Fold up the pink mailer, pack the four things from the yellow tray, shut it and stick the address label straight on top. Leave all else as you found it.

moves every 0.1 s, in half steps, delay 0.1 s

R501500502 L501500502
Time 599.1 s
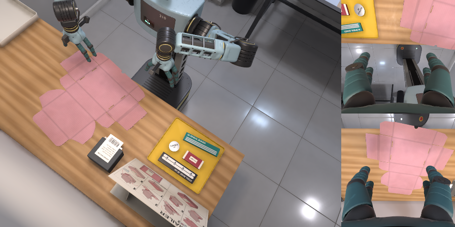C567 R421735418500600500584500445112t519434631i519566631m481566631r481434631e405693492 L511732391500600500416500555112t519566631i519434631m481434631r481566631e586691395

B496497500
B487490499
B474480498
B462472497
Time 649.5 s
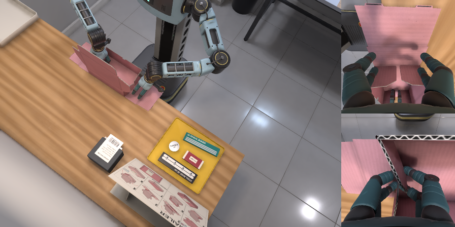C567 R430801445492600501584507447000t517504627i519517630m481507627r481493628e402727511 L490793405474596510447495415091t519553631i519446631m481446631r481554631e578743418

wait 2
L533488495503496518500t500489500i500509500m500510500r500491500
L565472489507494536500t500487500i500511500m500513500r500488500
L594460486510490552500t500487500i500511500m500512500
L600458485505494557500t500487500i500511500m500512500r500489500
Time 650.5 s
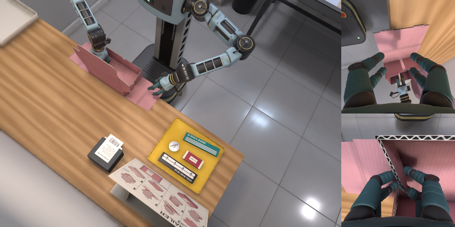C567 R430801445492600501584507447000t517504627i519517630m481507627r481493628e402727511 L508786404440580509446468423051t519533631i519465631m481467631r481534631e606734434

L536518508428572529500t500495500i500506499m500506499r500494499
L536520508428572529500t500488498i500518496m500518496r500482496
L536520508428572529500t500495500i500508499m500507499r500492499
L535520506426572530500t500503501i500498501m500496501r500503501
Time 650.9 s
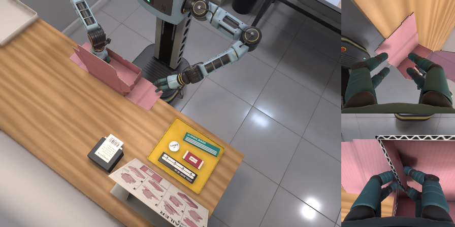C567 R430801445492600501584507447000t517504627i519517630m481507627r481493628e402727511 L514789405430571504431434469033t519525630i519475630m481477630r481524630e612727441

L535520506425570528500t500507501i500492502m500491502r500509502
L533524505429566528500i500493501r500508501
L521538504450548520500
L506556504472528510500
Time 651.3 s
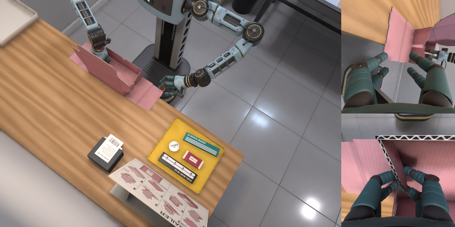C567 R430801445492600501584507447000t517504627i519517630m481507627r481493628e402727511 L519792407421561506442423524043t519530631i519471631m481471631r481530631e615724446

L490568507
L478568514
L459546526
L447518534
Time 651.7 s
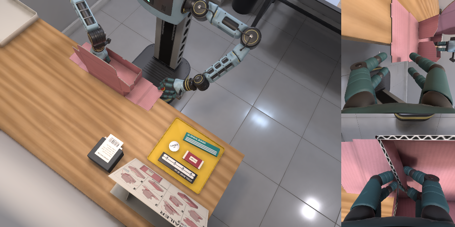C567 R430801445492600501584507447000t517504627i519517630m481507627r481493628e402727511 L518802408420560507446423535045t519531631i519470631m481470631r481531631e614728443

L452470530502504499500
L465426520506506498500
L472400516507510495500
L465392520508512494500
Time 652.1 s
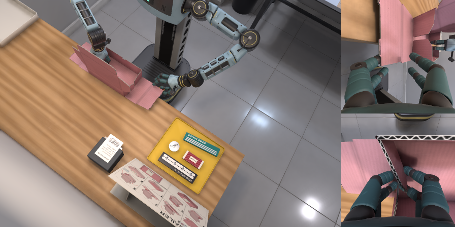C567 R430801445492600501584507447000t517504627i519517630m481507627r481493628e402727511 L511796413421560510446423535045t519531631i519469631m481470631r481531631e613729441

L453398527510514493500
L439406535510516493500
L427420543512516493500
L417434549510516493500i500503500
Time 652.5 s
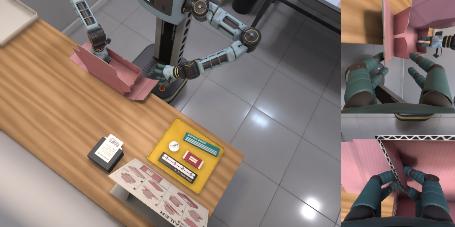C567 R430801445492600501584507447000t517504627i519517630m481507627r481493628e402727511 L504780418424563519446424535047t519531631i519467631m481470631r481531631e612728441

L410450554512516493500e440534437
L410466554511514495500i500504500e429532437
L432482540509510496500
L466492517504504498500
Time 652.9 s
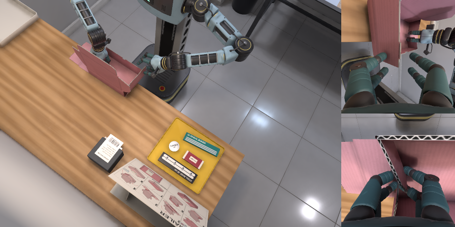C567 R430801445492600501584507447000t517504627i519517630m481507627r481493628e402727511 L490771427429564529446424535045t519531631i519469631m481470631r481531631e603733431

L511494471497496503500
L545494428492490508500
L567498397488486507500
L573506388489484505500
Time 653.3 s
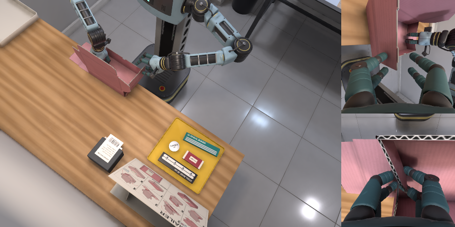C567 R430801445492600501584507447000t517504627i519517630m481507627r481493628e402727511 L491770422427563527446423535044t519531631i519470631m481470631r481531631e602734430

L573520386487488501500i500500499
L572534388490490498500i500499500
L570550389489492494500
L568562394487494490500
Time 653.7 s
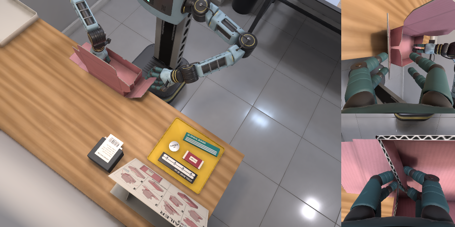C567 R430801445492600501584507447000t517504627i519517630m481507627r481493628e402727511 L503773404425564518445425536044t519531631i519471631m481470631r481531631e607731435

L565572398486494488500i500499500
L560574407486494487500
L543556433
L524534464
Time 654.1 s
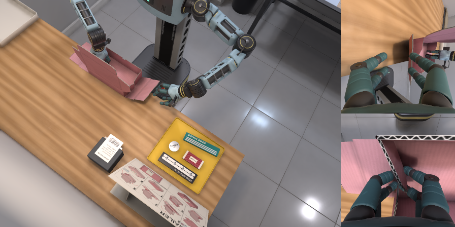C567 R430801445492600501584507447000t517504627i519517630m481507627r481493628e402727511 L514784388428569511440431540044t519531631i519470631m481470631r481531631e607732434

hold
hold
hold
hold
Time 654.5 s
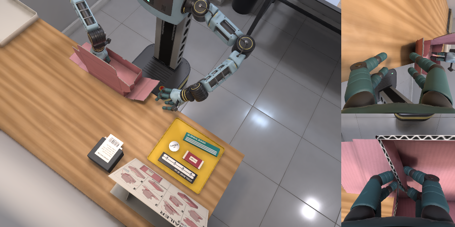C567 R430801445492600501584507447000t517504627i519517630m481507627r481493628e402727511 L516787385430570509438433541045t519531631i519470631m481470631r481531631e606733434

hold
L488528492493500488500
L476550491486500478500
L455550498482500473500
L441528510485500480500
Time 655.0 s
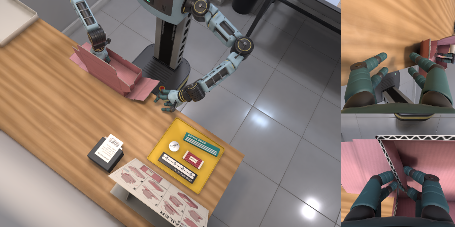C567 R430801445492600501584507447000t517504627i519517630m481507627r481493628e402727511 L514792384435576506433439543045t519531631i519470631m481470631r481531631e605734433

L434494524502500504500
L434468533519500529500
L434452535531500547500e493500494
L433446538535500550500e494504496
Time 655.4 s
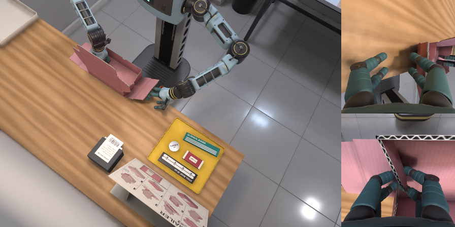C567 R430801445492600501584507447000t517504627i519517630m481507627r481493628e402727511 L504791388432573507435436542045t519531631i519470631m481470631r481531631e601737429

L425446543527500543500
L416450552521500532500
L408464559515500524500
L406478560512500519500
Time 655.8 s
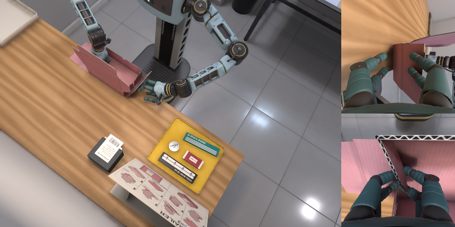C567 R430801445492600501584507447000t517504627i519517630m481507627r481493628e402727511 L491782396418554517452418532045t519531631i519469631m481470631r481530631e599738428

L424492550507498512500
L447502534
L466508521498498501500
L474510516497498499500r500502501
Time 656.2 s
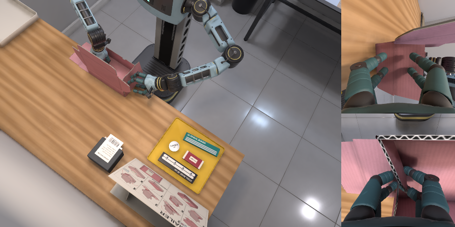C567 R430801445492600501584507447000t517504627i519517630m481507627r481493628e402727511 L479780403414548518458414528045t519531631i519469631m481470631r481529631e594741426

L478512514493494494500
L480512513489492490500r500503501
L481512512484490487500
L481514511479490483500
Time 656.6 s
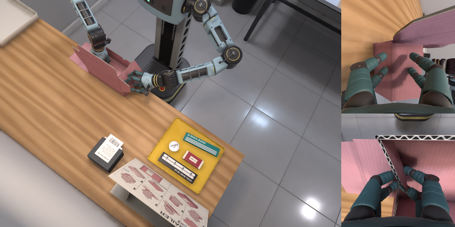C567 R430801445492600501584507447000t517504627i519517630m481507627r481493628e402727511 L476781406415551514454416530045t519531631i519469631m481470631r481530631e593741425

L479518511467484475500
L476520510455478467500r500502500
L481514506460480474500
hold
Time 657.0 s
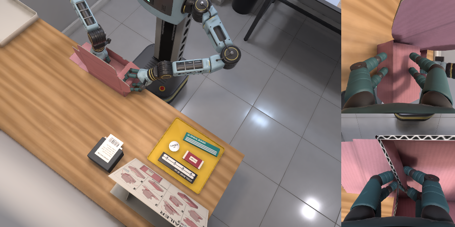C567 R430801445492600501584507447000t517504627i519517630m481507627r481493628e402727511 L473785408423564497440430539045t519531631i519469631m481469631r481533631e590739423

L492504497489494496500r500499500
L494504496r500498500
Lm500503500
Lr500497500
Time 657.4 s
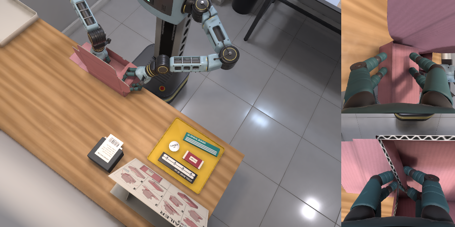C567 R430801445492600501584507447000t517504627i519517630m481507627r481493628e402727511 L473785408426566489436435542045t519531631i519469631m481467631r481533631e588738421

hold
L495510498491498493500t500495500i500505500m500501500r500495500
L491518500474492481500m500501500
L487526501461488469500t500495500i500505500m500500501
L485528500452486464500t500495500i500505500m500500501r500499500e432510475
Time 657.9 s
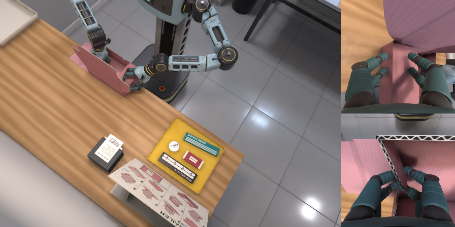C567 R430801445492600501584507447000t517504627i519517630m481507627r481493628e402727511 L472786408430569483432442545037t519527631i519473631m481467631r481531631e587739421

L488528497447488462500t500495500i500505500m500501500r500501500
L489528496443490464500t500495500i500505500m500501499
L492528492442492462500t500495500i500505500
L493530490443492464500t500495500i500502500
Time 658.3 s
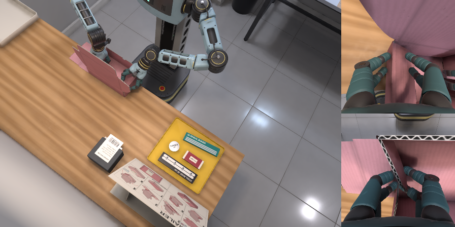C567 R430801445492600501584507447000t517504627i519517630m481507627r481493628e402727511 L470791407447574458420472553027t519521631i519478631m481468631r481533631e576740417

L497526488452494469500t500495500i500499500r500499500
L502518488t500495500i500499500r500499500
L505510491484498489500t500495500r500499500
L507506491t500498500
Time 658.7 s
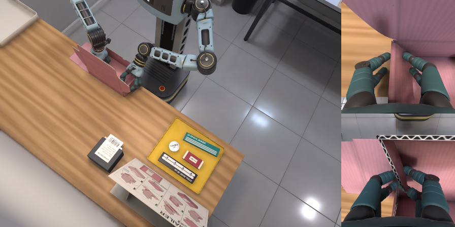C567 R430801445492600501584507447000t517504627i519517630m481507627r481493628e402727511 L470794406459569440416498555022t519516631i519477631m481468631r481534631e564743415

L507504491t500489495i500519493m500519496r500480496
L509504490t500477487i500536481m500537486r500462486
Lt500469480i500544470m500547475r500451475
Lt500475484i500537475m500532482r500469484
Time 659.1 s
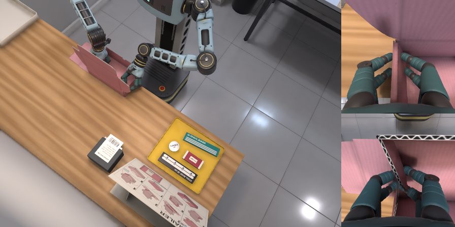C567 R430801445492600501584507447000t517504627i519517630m481507627r481493628e402727511 L471794405460568439416500555009t519510629i519485629m481485627r481519629e564743415

Lm500526485
L502500499t499477486i500536475m500526485r500481490
Li500534475r500487494
Lm500525485
hold
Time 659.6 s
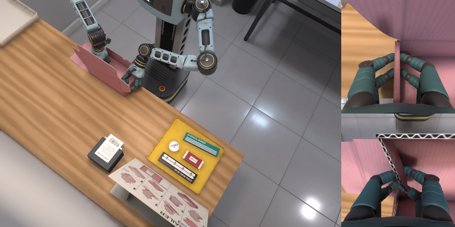C567 R430801445492600501584507447000t517504627i519518630m481507627r481493628e402727511 L472794404460568439416501555002t519508627i519489628m481489626r481509625e565743415

hold
L500498500
L500496500
hold
hold
Lm500525484
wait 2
Lm500526483r500487494
hold
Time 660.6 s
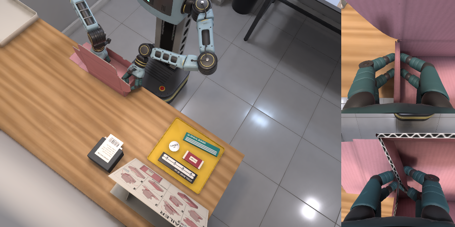C567 R430800445492600501584507447000t517504627i519518630m481507627r481493628e402727511 L472794404460568439416501555002t519508627i519489628m481489626r481509626e565743415

hold
L500502500t500483491i500528482m500519489r500495499
L500506500t500488495i500521489m500512494r500504503
L500510500t500491497i500516492m500507497r500510504
L498512501t500493498i500513494m500503498r500512504
L498514501t500494498i500509496m500499500r500500499
L498518501t500495499i500508497m500498501r500498498
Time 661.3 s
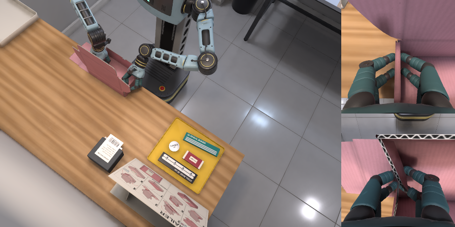C567 R430800445492600501584507447000t517504627i519518630m481507627r481493628e402727511 L472795404460568438416500555004t519509628i519489628m481489626r481516629e565743415

L500522500t500496499i500507497m500498501r500497498
L499524498i500506498m500498501r500501500
L499522498t499497499i500505498m500498500r500503501
L499522498t499495499i500507498m500500501r500499500
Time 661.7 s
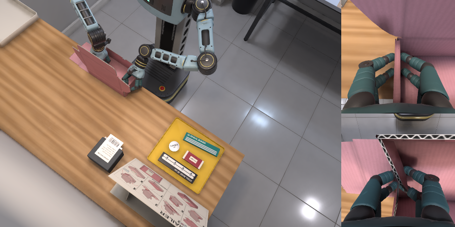C567 R430800445492600501584507447000t517504627i519518630m481507627r481493628e402727511 L472796404460568438416500555005t519509629i519488628m481486627r481515628e565744415

L499522498t499492498i500510497m500502500
hold
hold
hold
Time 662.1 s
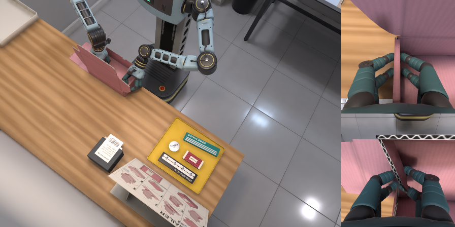C567 R430800445492600500584507446000t517504627i519518630m481507627r481493628e402727511 L472797405460569439416500555004t519508629i519488629m481486628r481515628e565744415

R499518498t500510493i500499500m500494497r500507497 Li500510497
R499510498t500501500i500501500m500501500r500501500
R499504498t500498500i500502500m500502500r500498500
R500490500t500496500i500504501m500504500r500496500
R499460503496500500500t501483501i500511501m500512501r500488501
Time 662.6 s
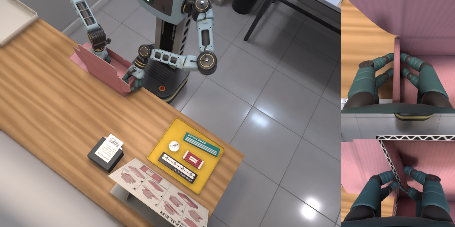C567 R430801445492600501584507446000t517503627i519518630m481509628r481492629e402727511 L472797405460569440416500555004t519508629i519487629m481486628r481514628e565744415

R498424510491502495500t501467503i500527501m500526503r500473502e486460528
R496400515490502491500t501455502i500534500m500536503r500464502
R493396518489496490500t501458502i500535500m500538502r500462501
R482420525486474482500t501474500i500520499m500525500r500476500
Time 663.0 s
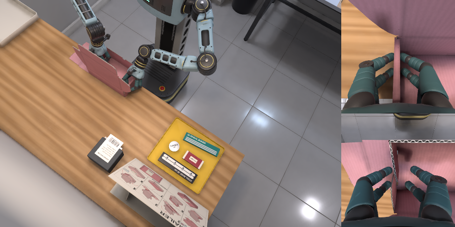C567 R430791446493600497584504446049t518473630i519539632m481529631r481470631e400722515 L472797405460569440416500555004t519508629i519487629m481486628r481514628e565744415

R472448532483446475500t500488500i500506499
R462472538479426472500i500497500
R458484538477416473500m500501500
R458494533477414486500i500497500
